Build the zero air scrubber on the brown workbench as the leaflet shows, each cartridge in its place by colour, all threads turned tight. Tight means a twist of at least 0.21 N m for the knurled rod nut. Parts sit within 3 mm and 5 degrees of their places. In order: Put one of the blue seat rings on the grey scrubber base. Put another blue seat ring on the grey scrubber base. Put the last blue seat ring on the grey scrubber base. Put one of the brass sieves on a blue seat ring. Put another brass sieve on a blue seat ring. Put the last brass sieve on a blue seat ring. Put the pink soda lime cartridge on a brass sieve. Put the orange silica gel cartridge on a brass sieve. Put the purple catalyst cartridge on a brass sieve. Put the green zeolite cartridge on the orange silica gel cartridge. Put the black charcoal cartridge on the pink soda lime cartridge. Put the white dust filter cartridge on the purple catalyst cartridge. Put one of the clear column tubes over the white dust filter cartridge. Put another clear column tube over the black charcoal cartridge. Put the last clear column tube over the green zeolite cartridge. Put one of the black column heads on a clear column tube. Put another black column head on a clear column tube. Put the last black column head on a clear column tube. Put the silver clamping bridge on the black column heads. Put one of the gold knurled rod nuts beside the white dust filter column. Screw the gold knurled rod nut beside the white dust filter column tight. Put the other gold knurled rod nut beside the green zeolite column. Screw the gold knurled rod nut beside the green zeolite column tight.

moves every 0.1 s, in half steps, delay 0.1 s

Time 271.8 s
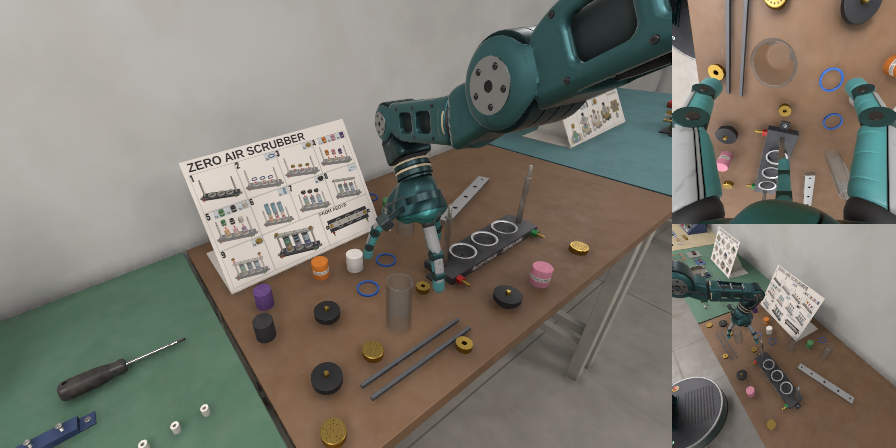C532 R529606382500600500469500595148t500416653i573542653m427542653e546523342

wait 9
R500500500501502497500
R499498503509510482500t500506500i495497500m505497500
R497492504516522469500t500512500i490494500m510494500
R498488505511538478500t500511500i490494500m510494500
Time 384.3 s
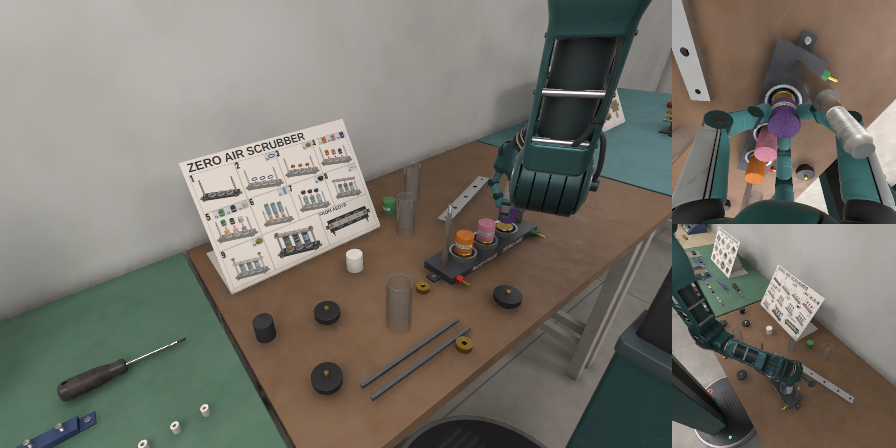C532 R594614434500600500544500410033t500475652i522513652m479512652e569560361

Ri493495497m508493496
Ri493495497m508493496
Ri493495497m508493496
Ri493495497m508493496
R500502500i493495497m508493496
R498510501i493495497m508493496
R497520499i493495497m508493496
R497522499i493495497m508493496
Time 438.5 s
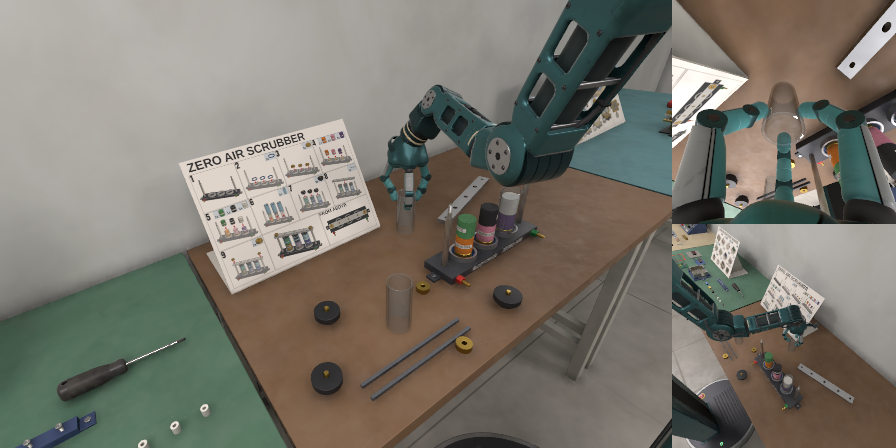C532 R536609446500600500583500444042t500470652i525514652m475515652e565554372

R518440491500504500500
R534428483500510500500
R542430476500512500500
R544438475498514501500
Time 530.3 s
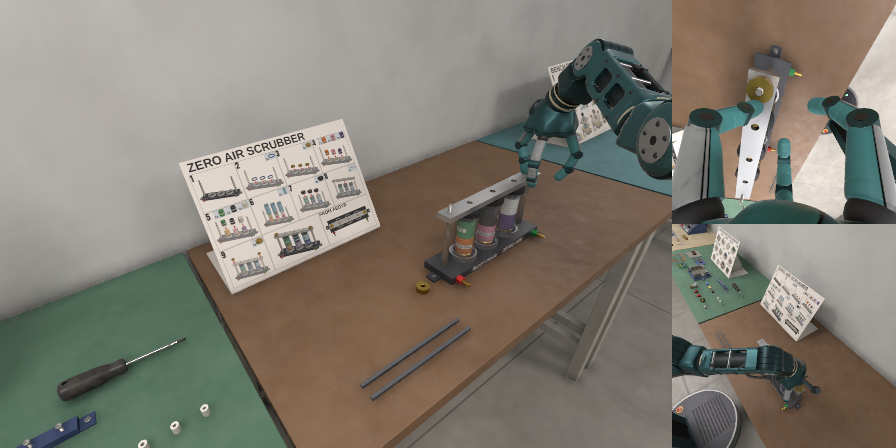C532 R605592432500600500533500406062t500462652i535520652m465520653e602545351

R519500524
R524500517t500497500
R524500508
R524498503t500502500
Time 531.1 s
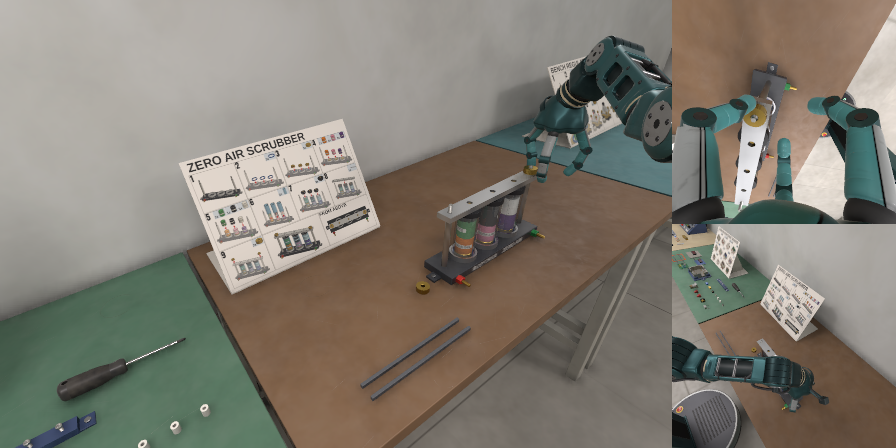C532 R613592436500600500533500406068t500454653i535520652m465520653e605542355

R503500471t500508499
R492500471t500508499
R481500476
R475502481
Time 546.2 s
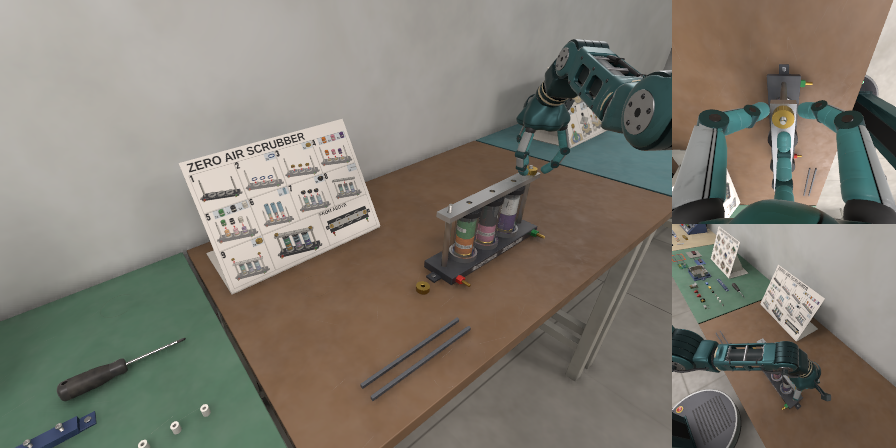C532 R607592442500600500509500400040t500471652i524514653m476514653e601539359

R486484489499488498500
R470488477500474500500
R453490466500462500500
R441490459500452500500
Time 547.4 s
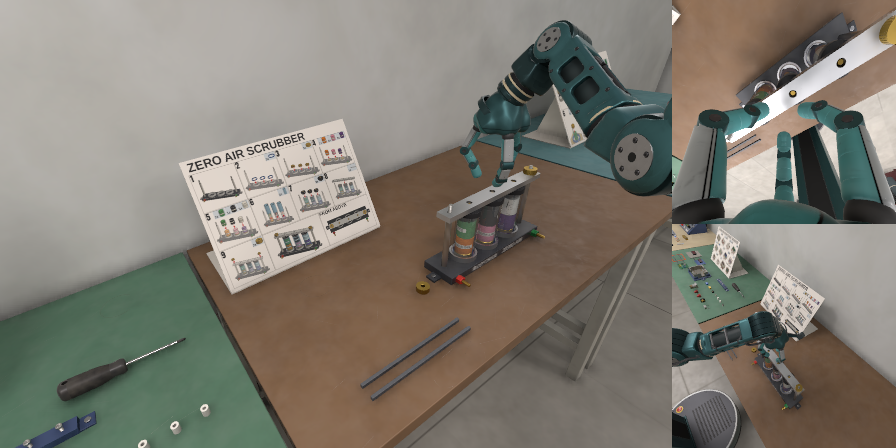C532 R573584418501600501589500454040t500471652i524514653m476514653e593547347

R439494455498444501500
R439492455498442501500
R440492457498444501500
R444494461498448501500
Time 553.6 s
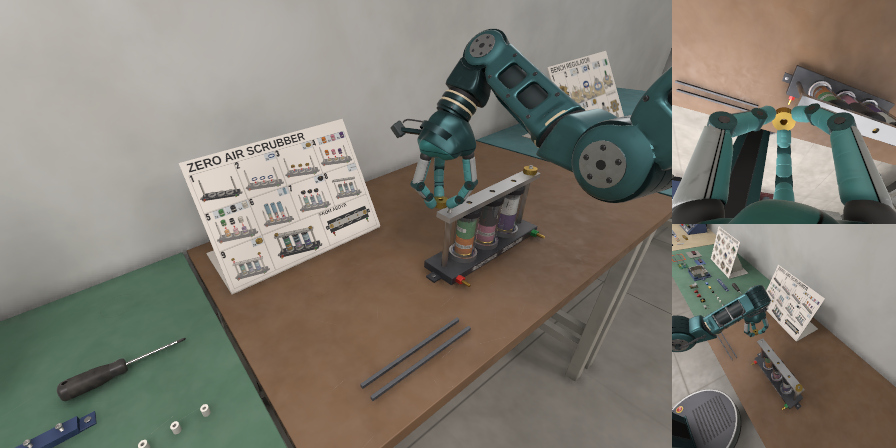C532 R545584399500600500592500538022t500480651i516510652m484509652e581546346

R530478527500530500500
R522484520502524499500
R510492511
hold
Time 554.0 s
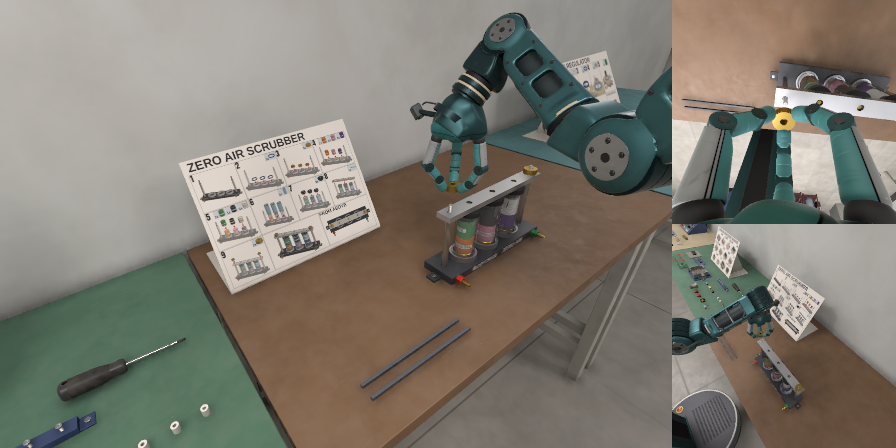C532 R551580404500600500598500519022t500480651i516510652m484509652e584546348

R500500500500500500500
hold
hold
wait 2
R500518500
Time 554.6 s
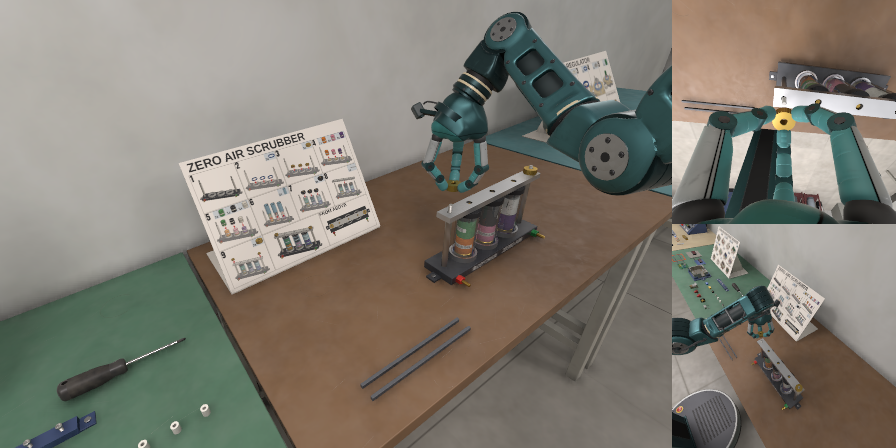C532 R551580404500600500598500519022t500480651i516510652m484509652e584546348

R500536500
R501538502
R499530503
R500524500
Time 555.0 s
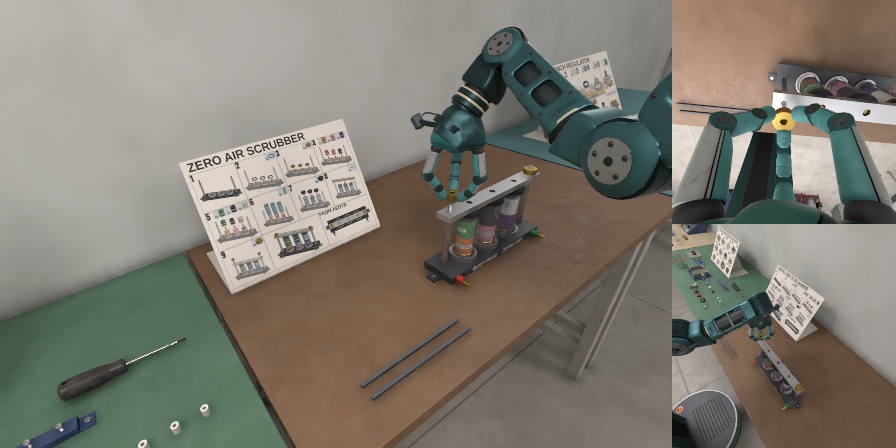C532 R551587405500600500598500519022t500480651i516510652m484509652e584547346

R499522498
R499520498
R500518500
hold
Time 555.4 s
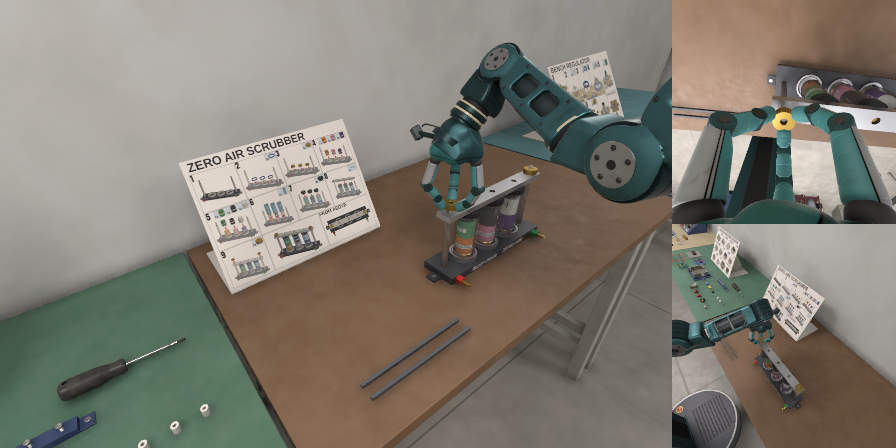C532 R551591405500600500598500519022t500480651i516510652m484509652e585547345

R500502500
hold
hold
R500502500500532500500
R500502500500564500500
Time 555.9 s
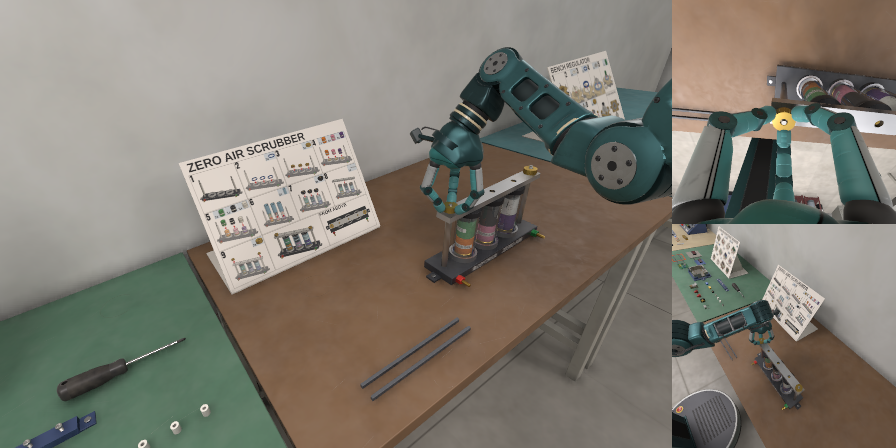C532 R551592405500600500599500516022t500480651i516509651m484509652e585547345

R500502500500576500500
R500502500500578500500
R500502500500578500500
R500502500500576500500
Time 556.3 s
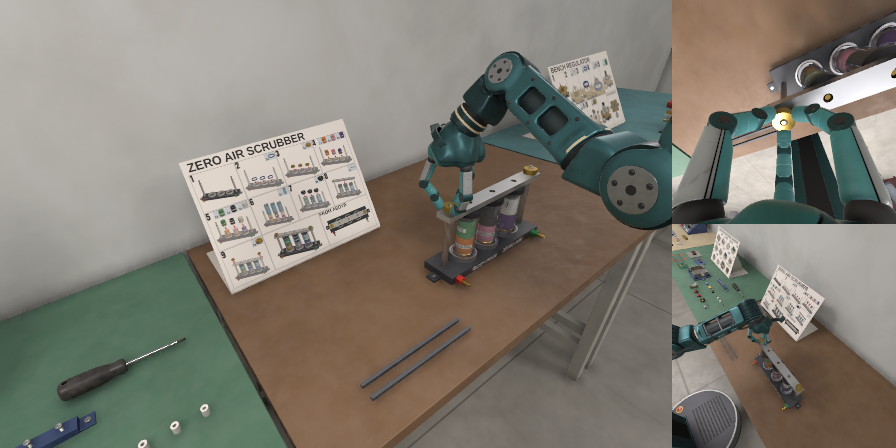C532 R551592405500600499588500453022t500480651i516509651m484509652e586552336

R500502500502576499500
R500502500502572499500
R500502500503544501500
hold
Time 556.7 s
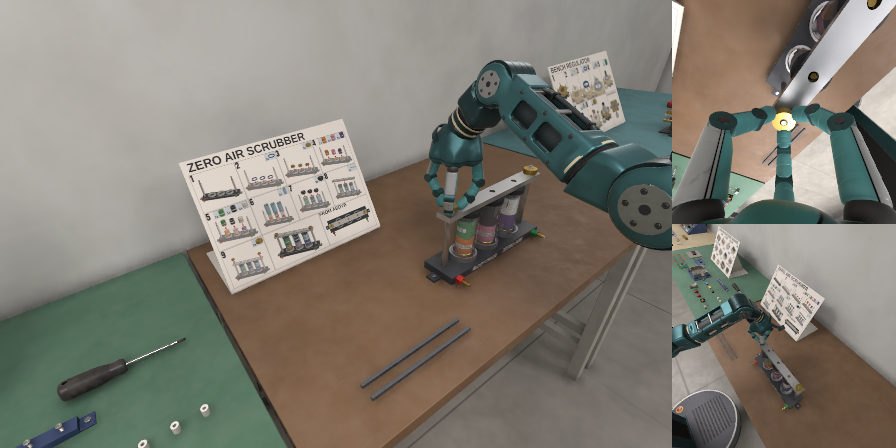C532 R551593405500600500559500419022t500480651i516509651m484509652e585553332

R500502500500502500500
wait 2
Rt500506498i491494496m509494496
Rt500502499i497498499m503498499
Rt500499500i501500500m499500500
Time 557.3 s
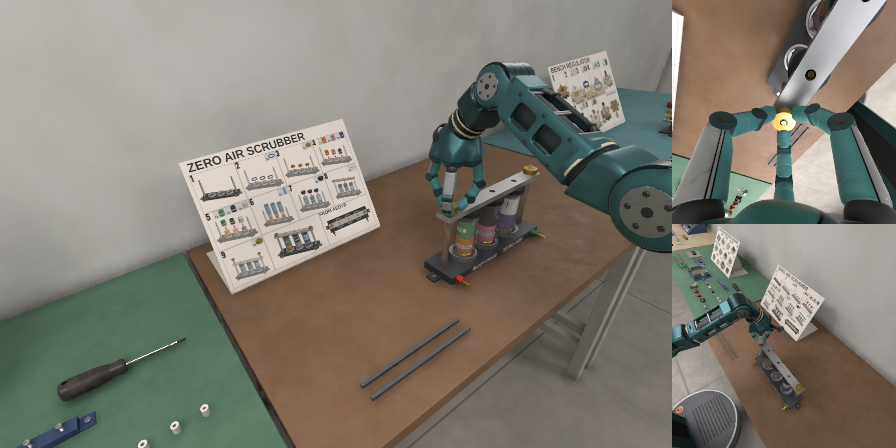C532 R551592405500600500556500417023t500479652i517510652m483510652e585553331

Rt500499500m499501500
Rt500498500i501501500m499501500
Rt500498500i502501500m498501500
Rt500494500i506503500m494503500
Rt500489500i511506500m489506500
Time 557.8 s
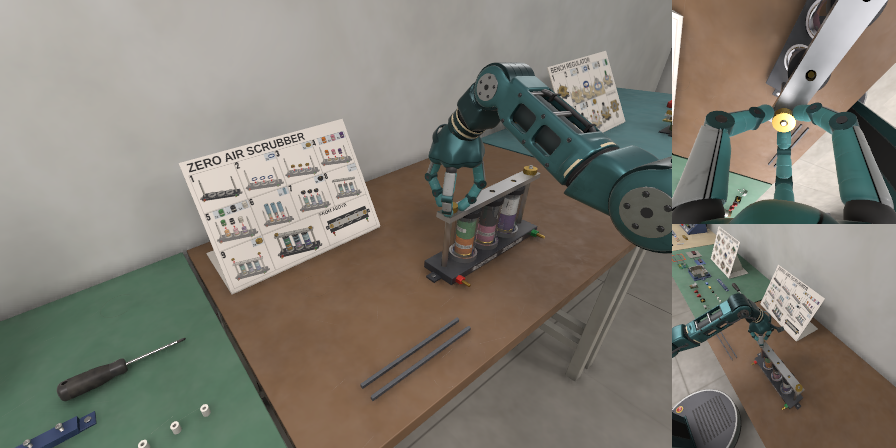C532 R551593405500600500556500417030t500476652i520511652m480512652e585553331

Rt500484500i514508500m486508500
Ri511507500m489507500
hold
hold
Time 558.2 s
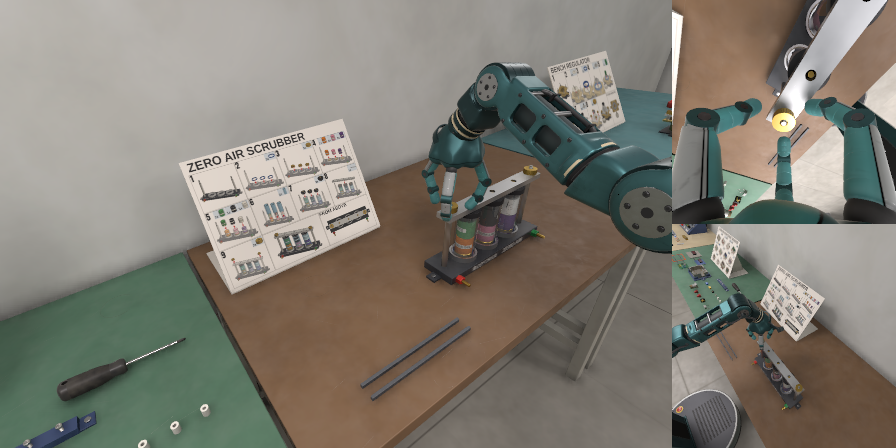C532 R551593405500600500557500418062t500460652i533519652m466519652e585553331

R500498500500498500500t500500501
R500496500500486500500i501500501
R500494500500474500500
R500496500500468500500
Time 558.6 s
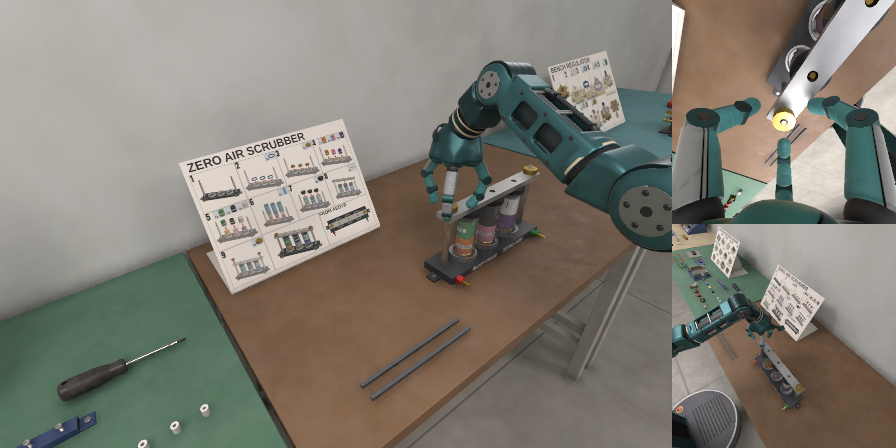C532 R551592405500600500562500422064t500460653i535520652m466520652e585553331

R501498502500470500500
R501498502500482500500
R500500500
hold
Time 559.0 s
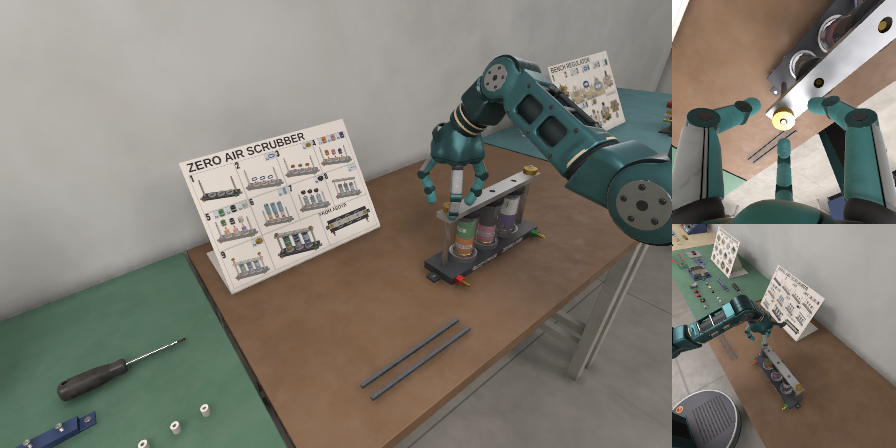C532 R551592405500600500575500434064t500460653i535520653m465520652e585553333

hold
R512500489
R523498479
R523498479
R520500485
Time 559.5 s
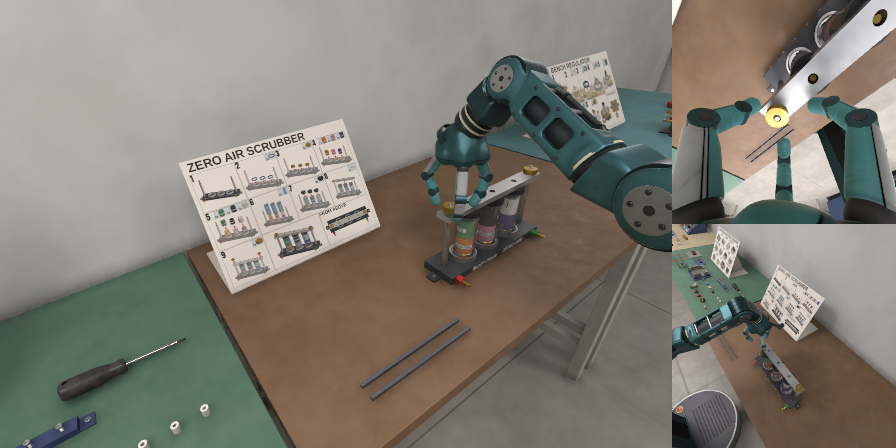C532 R553592403500600500575501434064t500460653i535520653m465520652e587553331

R517500498
R519502506
R524502508499500498500t500505499
R528502502
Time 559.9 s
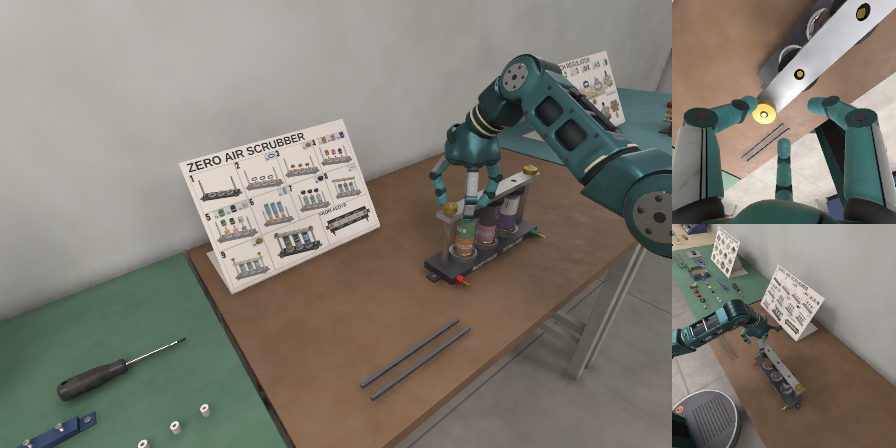C532 R557592402499600501575501434066t500456653i535520653m465520652e588554330

R527500491t500506498
R522500482t500506498
R512500476t500506499
R506500472t500505499
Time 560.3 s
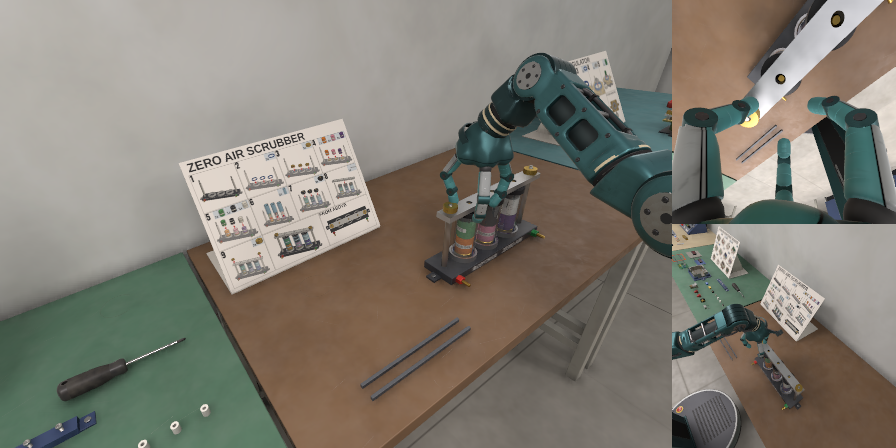C532 R563592401500600501575500434064t500459652i535520653m465520652e590555327

R497500472
R489500474t500501500
R482500478
R478500484t500498501
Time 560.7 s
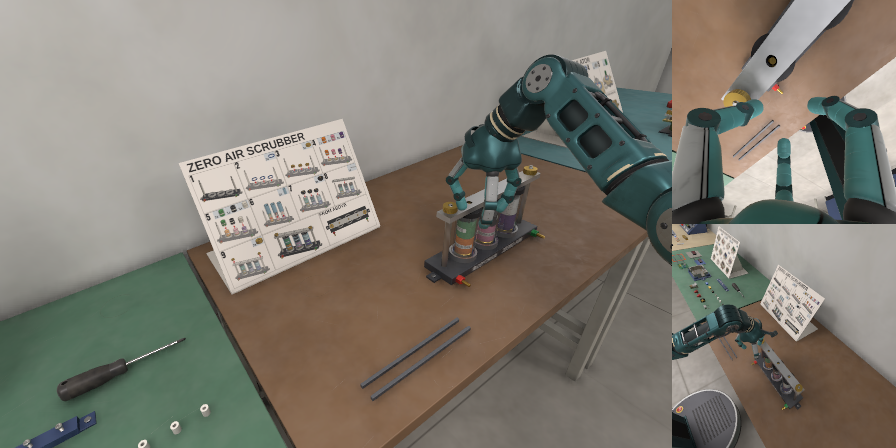C532 R562592396500600500575500433061t500463651i535520653m465520652e591556323

R477502494t500497501
R476502501t500496501
R476500510t500494501
R478500518t500492501
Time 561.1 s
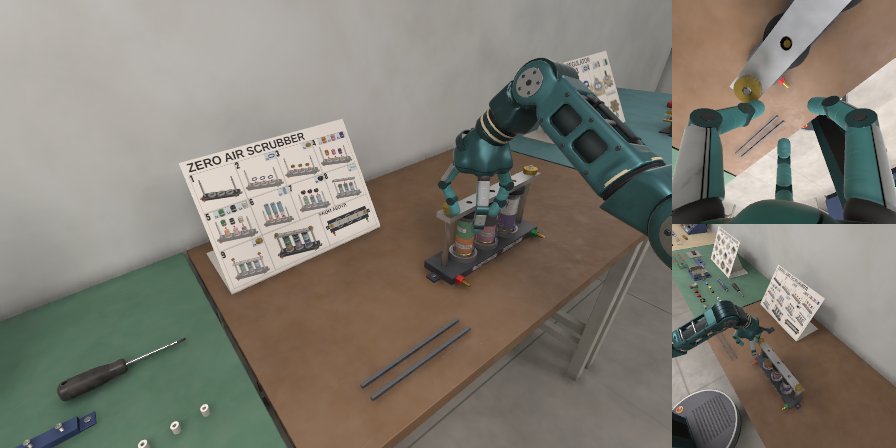C532 R558592393500600500575500434060t500465651i535520653m465520652e590556322

R484500526
R493500530t500491502
R505498531
R515500528t500496501
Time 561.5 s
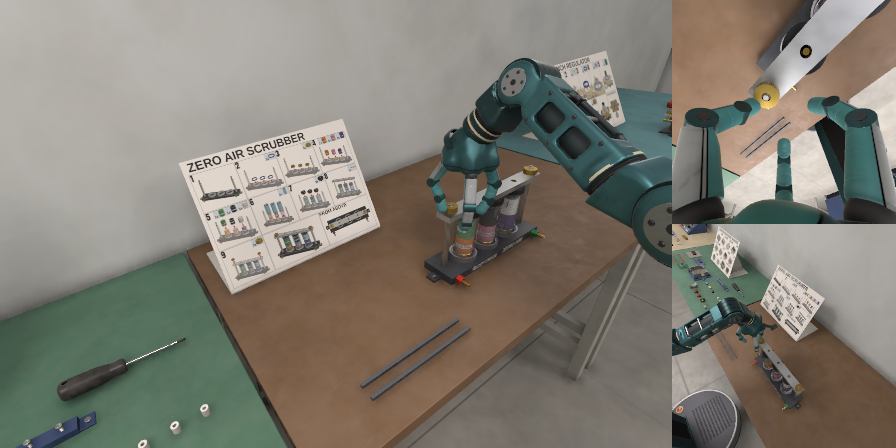C532 R554592397500600500575500434065t500458653i535520653m465520652e588555326

R520500521t500500499
R520500512t500502499
R521500505t500504499
R522500500t500504500
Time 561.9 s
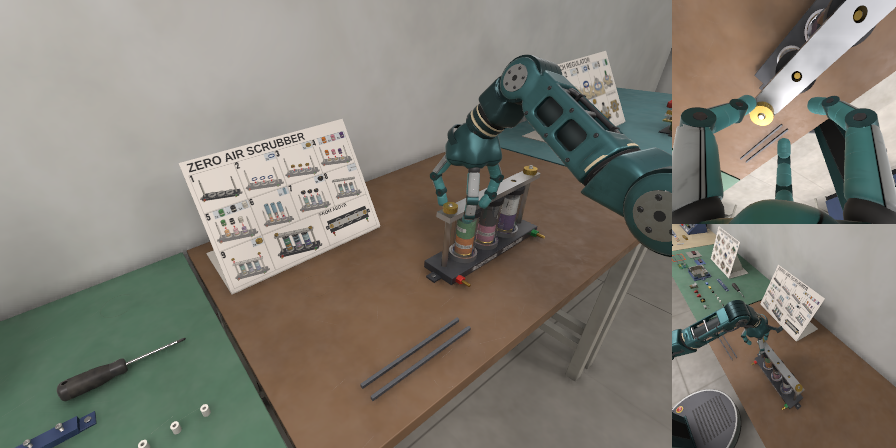C532 R557592402500600500575500434067t500455653i535520653m465520652e588554329

R522500491t500505500
R520500483t500506500
R513500478t500506499
R506500472t500506499
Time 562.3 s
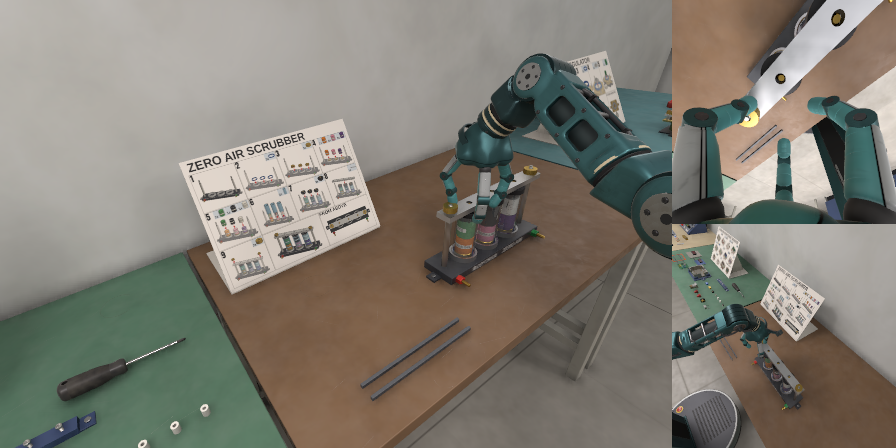C532 R562592401500600501575500434066t500456653i535520653m465520652e590555328

R496500471t500505499
R486500473
R480500479
R478500487t500498500
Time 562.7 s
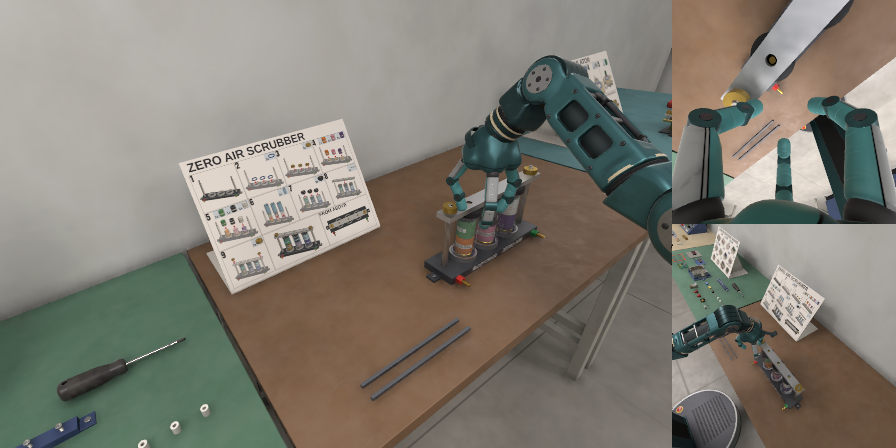C532 R562592395500600500575500434062t500463652i535520653m465520652e591556323

R478502493t500497500
R476502501t500495501
R476500510t500493502
R478500518t500492502
